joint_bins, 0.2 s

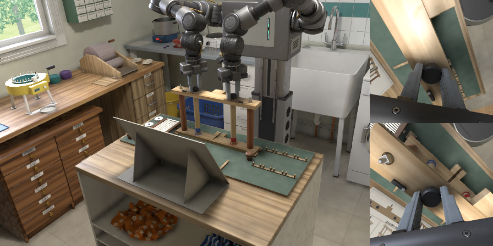R joints 111 12 -112 100 -70 18 122, 511 -95 262, 0 0 -100, -83 56 0, 29. L joints 121 7 -127 103 -52 23 -123, 509 95 262, 0 0 -100, -80 59 0, 28. Torso joints 880. Base. Camera 1664 754 826, -69 -56 -46, -59 80 -8

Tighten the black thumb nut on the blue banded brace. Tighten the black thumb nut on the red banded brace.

127 129 129 128 127 127 200 0 132 125 120 129 137 130 59 0 128 128 128 128
